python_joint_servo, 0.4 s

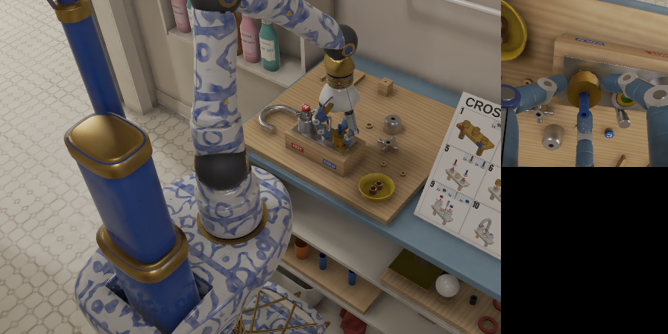R joints -40 13 -56 128 15 46 -94, 388 -62 863, 0 0 -100, 37 93 0, 42, tips 0 -29 146, 25 15 147, -25 15 147. Torso joints 431. Base. Camera -485 -652 1799, 49 52 -70, 65 -76 -10
arm.servo_j([-0.703, 0.226, -0.970, 2.233, 0.258, 0.796, -1.632])
arm.gripper.move(0.042)
arm.move_thumb(0.000, -0.029, 0.146)
arm.move_index(0.025, 0.015, 0.147)
arm.move_middle(-0.025, 0.015, 0.147)
torso.move(0.431)
base.move(0.000, 0.000, 0.000)

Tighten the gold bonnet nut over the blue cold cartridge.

arm.servo_j([-0.591, 0.208, -0.844, 2.236, 0.217, 0.779, -2.077])
arm.move_index(0.024, 0.014, 0.147)
